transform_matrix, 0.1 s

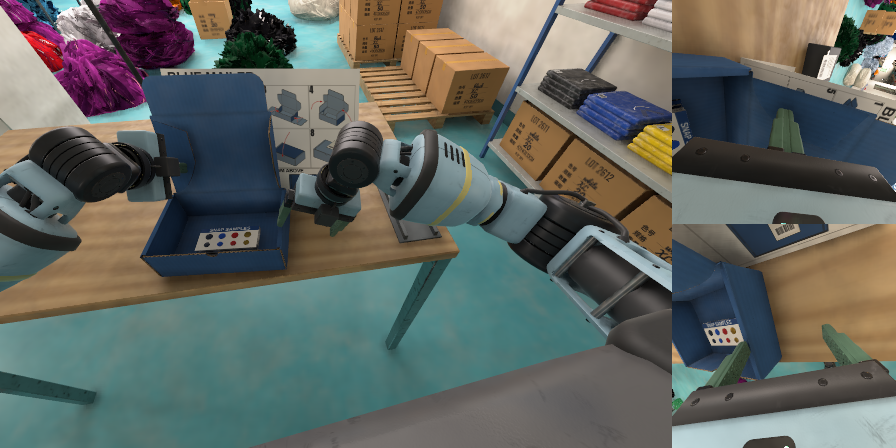R 547 -40 67, 22 37 -90, -12 -91 -40, 101. L 695 197 140, 77 -16 -62, 61 -13 78, 0. Base. Head -13 50. Camera 204 -18 473, 63 -15 -76, -23 -97 0
right matrix: 0.967 -0.123 0.224 0.547 -0.200 -0.908 0.367 -0.040 0.158 -0.400 -0.903 0.067; gripper: 0.101
left matrix: 0.204 0.609 0.766 0.695 0.979 -0.129 -0.158 0.197 0.003 0.782 -0.623 0.140; gripper: 0.000
base: 0.000 0.000 0.000
head: -0.228 0.872

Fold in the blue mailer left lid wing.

right matrix: 0.969 -0.133 0.209 0.547 -0.195 -0.930 0.312 -0.041 0.153 -0.343 -0.927 0.051; gripper: 0.100
left matrix: 0.272 0.625 0.732 0.668 0.962 -0.178 -0.205 0.201 0.002 0.760 -0.650 0.141; gripper: 0.040
head: -0.231 0.872
